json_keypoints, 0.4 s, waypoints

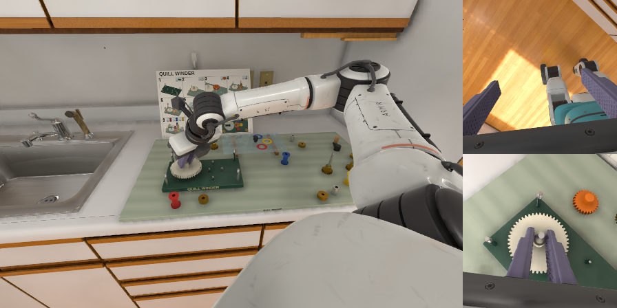R 541 -353 76, 56 -8 -83, -14 -99 0, 18. L 319 192 244, 0 0 -100, 0 -100 0, 128. Base. Head -51 35. Camera 125 -69 442, 51 -64 -57, -78 -62 0
{"right": {"points": [473.7, -343.3, 174.9, 543.5, -333.6, 75.9, 538.1, -371.5, 75.8]}, "left": {"points": [319.2, 192.1, 363.8, 319.2, 118.0, 243.9, 319.1, 266.0, 243.7]}, "base": [0.0, 0.0, 0.000], "head": [-0.897, 0.610]}

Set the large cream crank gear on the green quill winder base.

{"right": {"points": [473.3, -342.6, 156.6, 541.9, -341.9, 57.6, 539.0, -361.7, 57.5]}}
